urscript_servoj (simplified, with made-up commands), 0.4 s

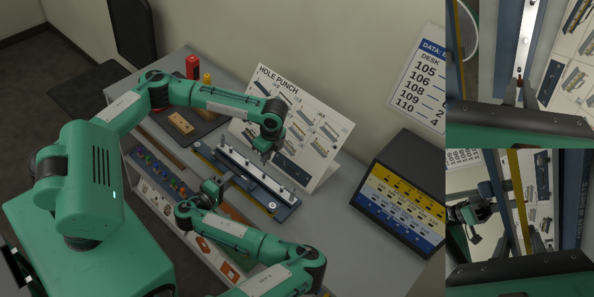R joints 69 6 -110 111 -25 -104 12, 534 93 141, 99 13 -1, -1 1 -100, 33. L joints 85 22 -85 82 85 -92 -24, 657 75 153, 0 0 -100, 99 12 0, 12. Torso joints 638. Base. Camera 29 -411 1151, 42 47 -78, 77 -63 3
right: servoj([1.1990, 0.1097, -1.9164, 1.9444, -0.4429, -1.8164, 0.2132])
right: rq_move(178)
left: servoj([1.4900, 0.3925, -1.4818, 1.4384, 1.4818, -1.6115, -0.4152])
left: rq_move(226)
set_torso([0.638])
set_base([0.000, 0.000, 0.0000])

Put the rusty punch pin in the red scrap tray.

right: servoj([1.2006, 0.1100, -1.9154, 1.9467, -0.4441, -1.8182, 0.2112])
right: rq_move(255)
left: servoj([1.5115, 0.5918, -1.4710, 1.5542, 1.5168, -1.6294, -0.5053])
left: rq_move(235)
set_base([0.000, 0.000, -0.0002])
